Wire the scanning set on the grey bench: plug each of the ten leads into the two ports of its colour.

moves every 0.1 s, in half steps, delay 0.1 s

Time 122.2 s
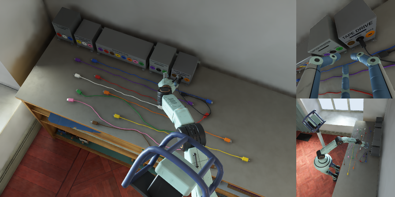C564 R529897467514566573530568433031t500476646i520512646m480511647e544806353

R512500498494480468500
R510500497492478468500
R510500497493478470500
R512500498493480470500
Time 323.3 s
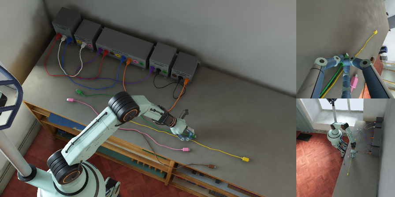C564 R560917394571567480509463408005t500487646i501501640m487510646e475801384

R485444523502478499500
R476446537500470497500m525482481
R466460553500464497500
R462478564502464499500
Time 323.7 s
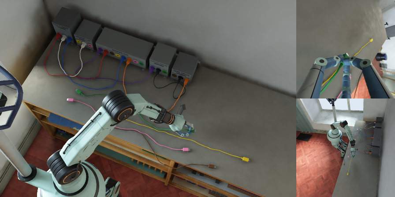C564 R557906399574566491522463410005t500486646i501501640m487511647e470791381

R461492569502464499500
R461496569500464497500
R459498570502462496500t500522487i486491489m528480477
R459498570503462497500t500520489i489493492m525482481
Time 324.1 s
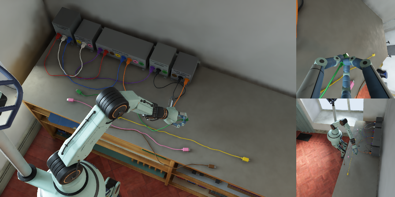C564 R548903414575565512545463418005t500486646i501501640m487511647e465787382

R461498569502462499500t500522486i486491489m528480477
R462498570502464499500t500525484i484489486m531478473
R462498570502464499500t500527482i481488483m534477470
R461498569503462497500
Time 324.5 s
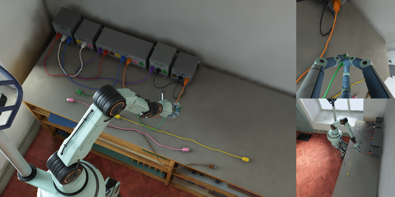C564 R540902430570563533565463433005t500486646i501501640m487510647e462787384

R461498569502462496500m533477470
R462500567500464497500
R463498569502462499500
R463498572503462497500
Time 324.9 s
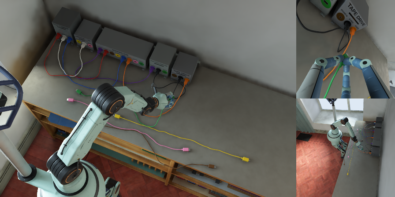C564 R531902445560562551579462453005t500486646i501501640m488510647e460788387

R463498569503464497500
R465500570502464499500
R470508571500462497500
R476516572502464496500
